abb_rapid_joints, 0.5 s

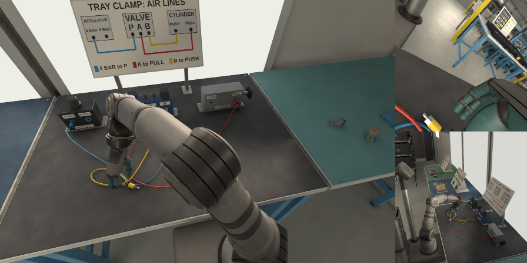R joints -60 25 -30 91 44 90 -129, 307 298 53, 0 0 -100, -87 50 0, 25, tips 13 21 104, 17 59 105, 3 58 105. Torso joints 435. Base. Head -12 49. Camera 16 143 555, 64 -14 -75, -21 -98 0
MoveAbsJ [-60.1,25.2,-29.9,91.0,43.7,89.6,-129.2], vmax, fine, tool0;
g_MoveTo 25.1;
Set_thumb [13.0,20.5,104.3];
Set_index [17.2,58.6,104.8];
Set_middle [3.1,58.0,105.4];
Set_torso [435.4];
Set_base [0.0,0.0,0.0];
Set_head [-11.9,48.9];

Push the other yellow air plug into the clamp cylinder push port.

MoveAbsJ [-59.6,26.3,-28.8,96.3,44.6,84.1,-132.4], vmax, fine, tool0;
g_MoveTo 13.1;
Set_thumb [13.1,30.0,102.9];
Set_index [17.2,52.9,104.1];
Set_middle [3.2,53.3,104.9];
Set_base [0.1,0.0,0.0];
